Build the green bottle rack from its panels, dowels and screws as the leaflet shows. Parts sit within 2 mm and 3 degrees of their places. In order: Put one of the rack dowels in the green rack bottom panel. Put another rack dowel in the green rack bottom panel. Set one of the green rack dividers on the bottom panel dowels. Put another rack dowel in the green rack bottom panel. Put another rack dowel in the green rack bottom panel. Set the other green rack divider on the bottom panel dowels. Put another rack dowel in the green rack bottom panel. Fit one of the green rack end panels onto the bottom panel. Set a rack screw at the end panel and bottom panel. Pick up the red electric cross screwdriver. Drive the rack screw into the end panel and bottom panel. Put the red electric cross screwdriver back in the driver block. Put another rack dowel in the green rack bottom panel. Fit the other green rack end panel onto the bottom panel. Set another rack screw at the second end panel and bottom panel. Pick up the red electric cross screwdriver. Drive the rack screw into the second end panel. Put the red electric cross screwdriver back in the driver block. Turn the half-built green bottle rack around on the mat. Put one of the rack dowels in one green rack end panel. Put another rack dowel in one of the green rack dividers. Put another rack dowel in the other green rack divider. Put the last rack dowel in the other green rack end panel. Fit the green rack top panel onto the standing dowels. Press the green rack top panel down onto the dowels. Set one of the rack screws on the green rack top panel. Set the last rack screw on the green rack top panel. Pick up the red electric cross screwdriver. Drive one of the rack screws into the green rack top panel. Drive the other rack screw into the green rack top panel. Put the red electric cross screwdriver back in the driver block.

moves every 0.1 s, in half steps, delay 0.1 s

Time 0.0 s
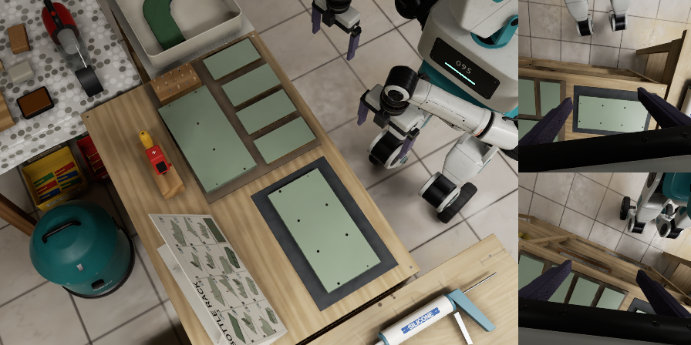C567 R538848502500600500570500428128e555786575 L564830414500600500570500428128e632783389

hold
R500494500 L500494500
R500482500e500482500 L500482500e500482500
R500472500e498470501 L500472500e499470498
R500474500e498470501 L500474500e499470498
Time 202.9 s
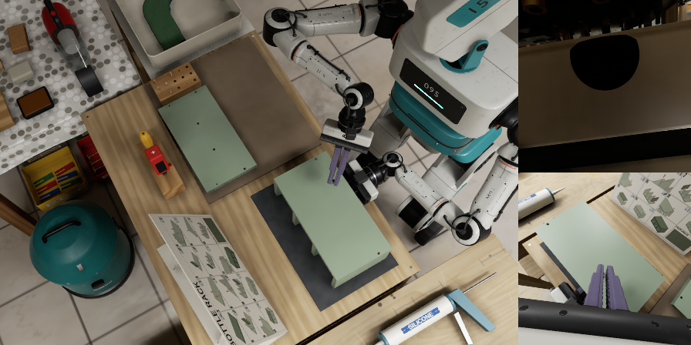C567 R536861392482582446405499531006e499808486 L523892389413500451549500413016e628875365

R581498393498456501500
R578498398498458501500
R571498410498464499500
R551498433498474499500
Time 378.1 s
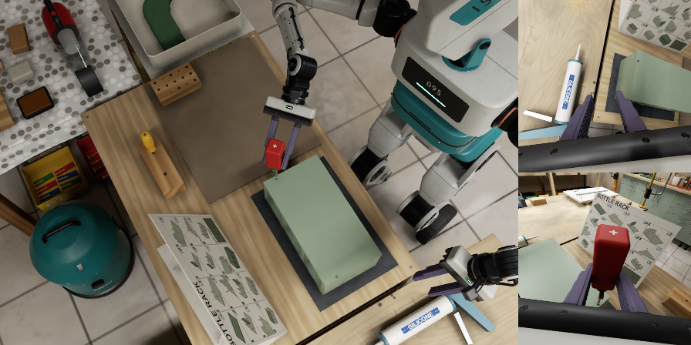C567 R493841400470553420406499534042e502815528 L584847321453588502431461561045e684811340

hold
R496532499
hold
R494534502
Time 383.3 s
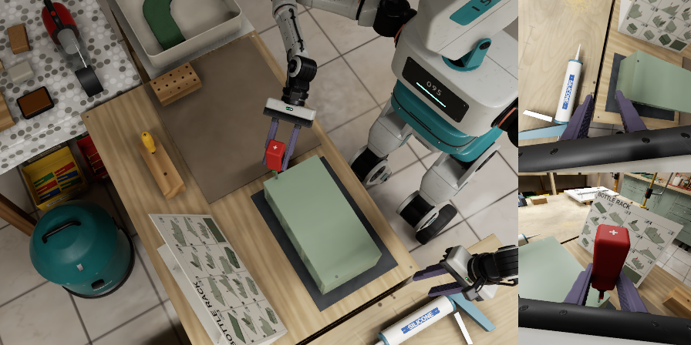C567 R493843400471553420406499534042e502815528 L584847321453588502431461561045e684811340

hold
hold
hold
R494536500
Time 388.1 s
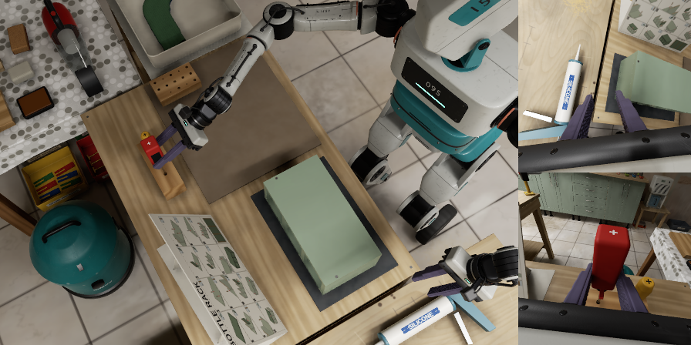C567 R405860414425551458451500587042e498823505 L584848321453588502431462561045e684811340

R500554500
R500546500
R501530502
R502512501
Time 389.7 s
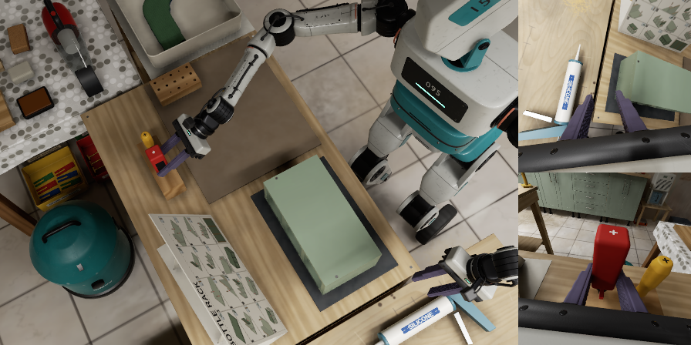C567 R405874414425551458451500587043e499828504 L584848321453588502431462561045e684811340

hold
hold
hold
hold
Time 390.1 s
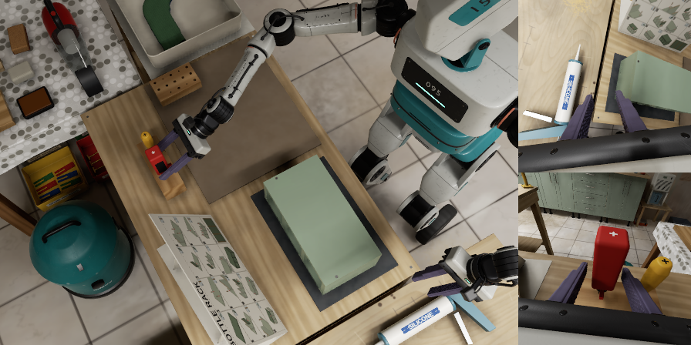C567 R405873414425551458451500587068e499828504 L584848321453588502431462561045e684811340

hold
hold
hold
R500502500
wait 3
R515490508 L500500500500500500523
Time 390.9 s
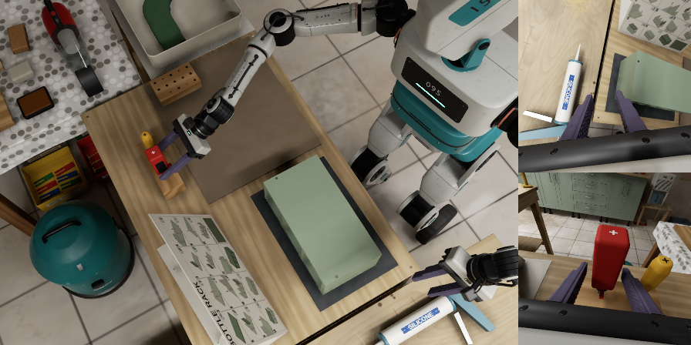C567 R405874414425551458451500587068e499828504 L584848321453588502431462561045e684811340

R532478518 L500500500500500500540
R550466529 L500500500500500500540
R565458535501500498509e505472565 L500500500500500500540
R580454537503496495500 L500500500500500500540
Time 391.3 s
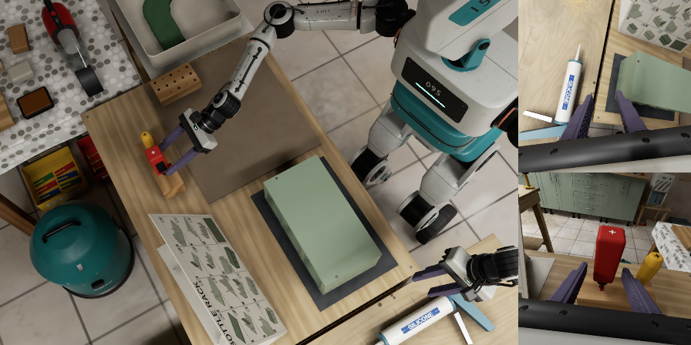C567 R412869418425551458451500587068e499827512 L584848321453588502431462561045e684811340

R595456539504492493518 L500498500500500500534
R603456538506488492500
R607458537507486489509
R609458537509486487500
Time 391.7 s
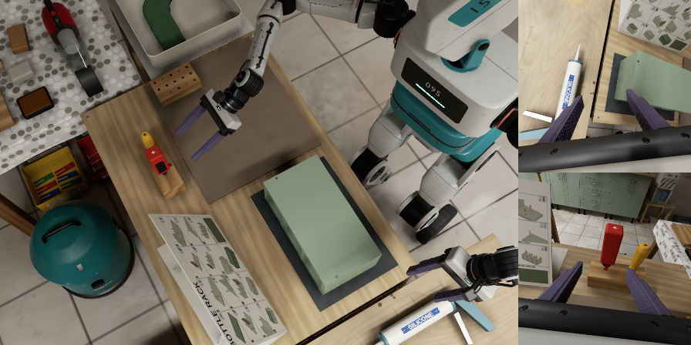C567 R432859427429555456447499585086e502821528 L584848321453588503431462561085e684812340

R609458537509486487505
R609460537509486487500
R607460537509486489500
R602462534509486489500
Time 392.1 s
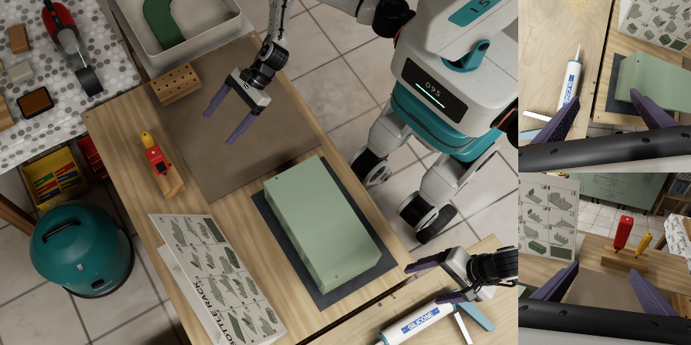C567 R456850435439563453439499579100e508817540 L584848321453588503431461561100e684812340

R592466529507486489500
R569474521505490490500
R546482515504494493500
R523492508e506488505
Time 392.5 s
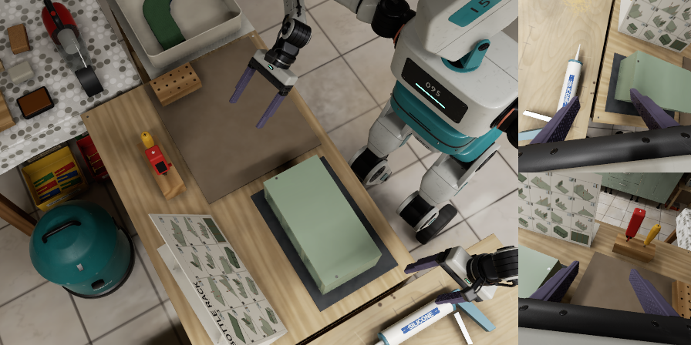C567 R475843442447569451432500573100e512815547 L584848321453588503431462561100e684812340

Re502490501
hold
hold
hold
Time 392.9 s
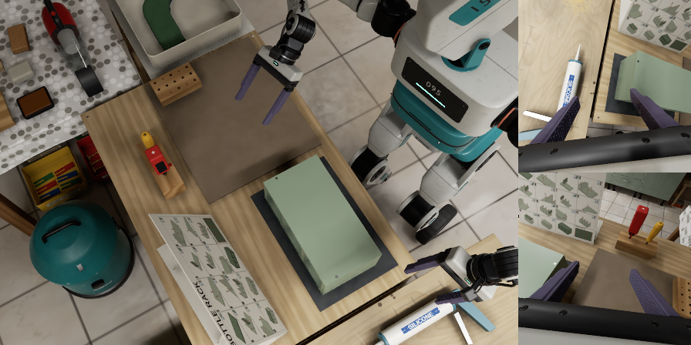C567 R478842443449571451431500572100e513814548 L584848321453588502431462561100e684811340

hold
R500498500
hold
R500498500
hold
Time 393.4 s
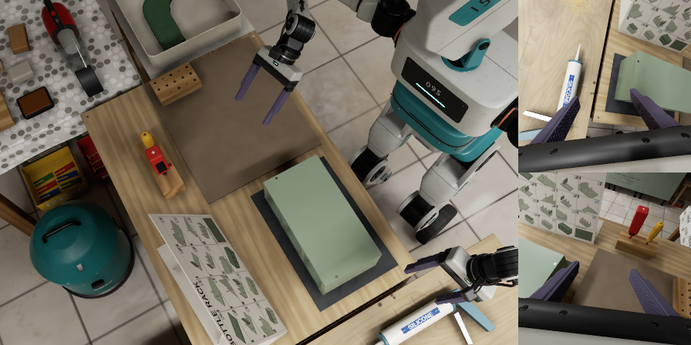C567 R478841443449571451431500572100e513814548 L584848321453588502431462561100e684811340

hold
hold
hold
hold
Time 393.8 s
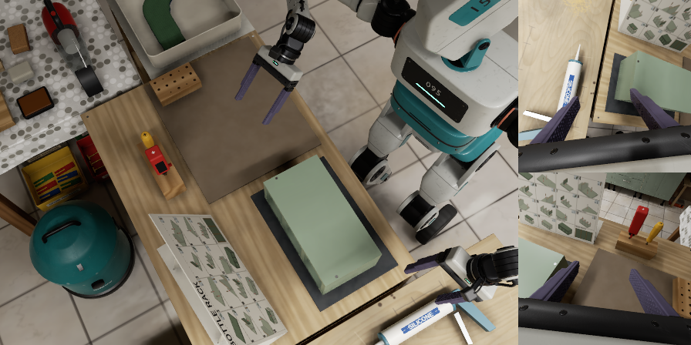C567 R478841443449571451431500572100e513814548 L584848321453588502431462561100e684811340

hold
hold
hold
hold
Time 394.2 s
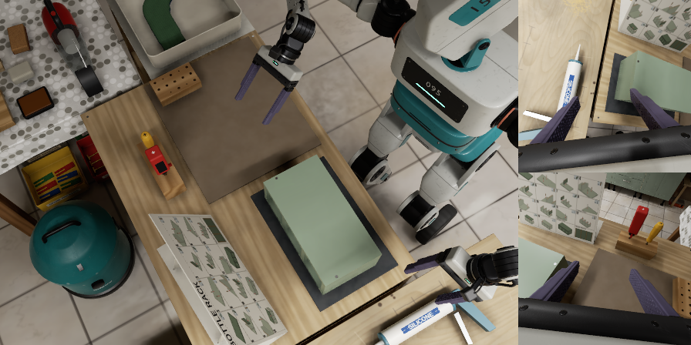C567 R478841443449571451431500572100e513814548 L584848321453588502431462561100e684811340

done
